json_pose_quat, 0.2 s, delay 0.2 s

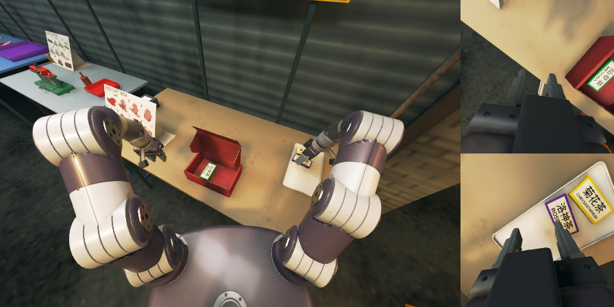R 481 -365 94, 18 17 -97, 65 -76 -1, 61. L 444 330 145, 20 0 -98, 0 -100 0, 38. Base. Head 0 51. Camera 18 0 718, 62 0 -78, 0 -100 0
{"right": {"position": [0.481, -0.365, 0.094], "rotation": [0.050, -0.932, -0.341, -0.116], "gripper": 0.061}, "left": {"position": [0.444, 0.330, 0.145], "rotation": [0.000, 0.995, 0.001, 0.100], "gripper": 0.038}, "base": [0.000, 0.000, 0.000], "head": [-0.002, 0.899]}

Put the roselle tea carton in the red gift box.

{"right": {"position": [0.510, -0.430, 0.064], "rotation": [0.061, -0.880, -0.457, -0.111]}, "left": {"position": [0.445, 0.329, 0.145], "rotation": [0.001, 0.995, 0.001, 0.099]}}
